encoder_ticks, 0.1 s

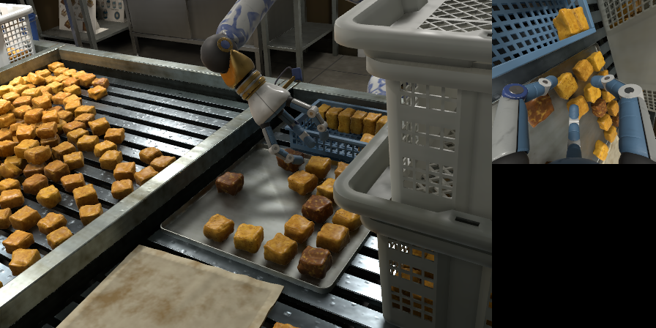R joints 49 58 49 73 3 78 -50, 562 -42 66, -10 71 -70, 81 46 35, 59, tips 0 -37 147, 32 19 147, -32 19 147. Torso joints 388. Base. Camera 1372 419 590, -68 -52 -51, -56 82 -10
2605,2713,2604,2882,2079,2934,1482,59,0,-37,147,32,19,147,-32,19,147,388,0,0,2048

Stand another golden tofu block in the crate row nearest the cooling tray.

2608,2713,2603,2889,2079,2926,1482,59,0,-37,146,33,19,147,-32,19,147,388,0,0,2048
